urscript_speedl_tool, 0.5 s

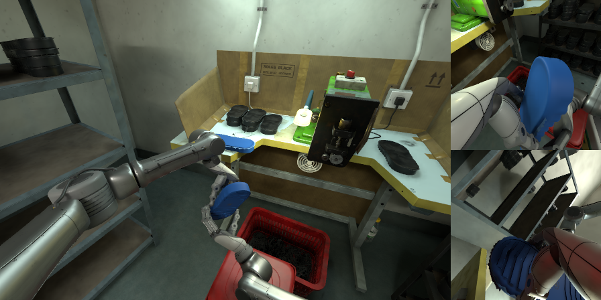R -19 597 518, -10 -33 94, -90 -36 -22, 104, tips 8 -14 131, 25 114 134, 6 108 135, -11 107 131. L -3 545 515, -14 88 -46, -82 -36 -44, 89, tips 11 -2 135, 25 -109 136, 7 -105 136, -11 -47 60. Base. Head 0 32. Camera 1279, 0 54 84, 100 0 0

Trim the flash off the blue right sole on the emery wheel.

speedl(in_tool([0.000, 0.000, 0.000, 0.00, 0.00, 0.00]), a=5) # right
rq_move(37) # right
set_thumb([0.003, 0.091, 0.005]) # right
set_index([-0.003, -0.052, 0.011]) # right
set_middle([0.000, -0.028, 0.000]) # right
set_ring([0.000, -0.014, 0.002]) # right
speedl(in_tool([0.000, 0.000, 0.000, 0.00, 0.00, 0.00]), a=5) # left
rq_move(73) # left
set_thumb([0.000, 0.000, 0.000]) # left
set_index([0.000, 0.000, 0.000]) # left
set_middle([0.000, 0.000, 0.000]) # left
set_ring([0.000, 0.000, 0.000]) # left
set_base([0.000, 0.000, 0.000])
set_head([0.00, 0.00])
